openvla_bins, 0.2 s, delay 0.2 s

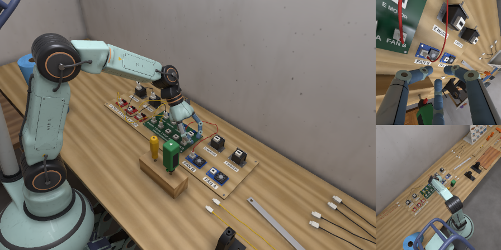R 17 49 963, 39 86 32, 61 2 -79, 26, tips 0 -21 147, 18 11 147, -18 10 147. Base. Camera 1679, 4 -73 -69

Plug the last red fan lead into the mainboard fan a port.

128 128 128 128 128 128 48 128 128 128 128 128 128 128 128 128 128 147 128
